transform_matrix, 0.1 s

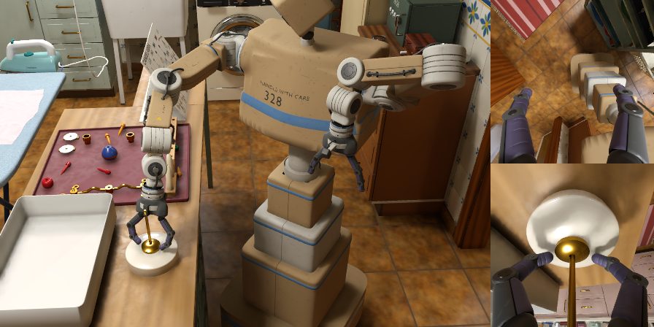R 592 -174 852, 35 10 -93, -26 97 0, 58, tips 0 -37 136, 0 38 138. L 261 229 1040, 0 0 -100, 0 -100 0, 126, tips 0 75 146, 0 -74 147. Base. Camera 1328 645 1894, -68 -45 -58, -55 84 -1
right matrix: -0.901 -0.257 0.350 0.592 -0.238 0.967 0.097 -0.174 -0.363 0.004 -0.932 0.852; gripper: 0.058; thumb: 0.000 -0.037 0.136; index: 0.000 0.038 0.138
left matrix: 1.000 0.001 -0.001 0.261 0.001 -1.000 -0.003 0.229 -0.001 0.003 -1.000 1.040; gripper: 0.126; thumb: 0.000 0.075 0.146; index: 0.000 -0.074 0.147
base: 0.000 0.000 0.000

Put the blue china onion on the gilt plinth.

right matrix: -0.901 -0.256 0.350 0.589 -0.237 0.967 0.097 -0.175 -0.363 0.004 -0.932 0.864; thumb: 0.000 -0.037 0.135; index: 0.000 0.037 0.138
left matrix: 1.000 0.001 0.000 0.261 0.001 -1.000 -0.003 0.229 0.000 0.003 -1.000 1.040
